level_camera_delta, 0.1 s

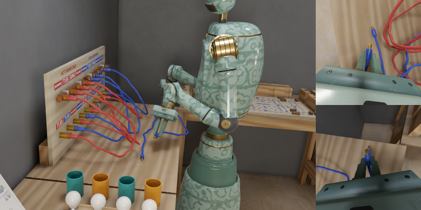R 73 561 1863, -25 84 48, 94 10 32, 15. L 35 575 1304, -27 85 -44, -89 -5 46, 15. Base. Camera 1460, 2 32 95, 100 -6 0

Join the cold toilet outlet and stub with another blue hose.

R455470489501478502485 L473477556499521507485 B500500500
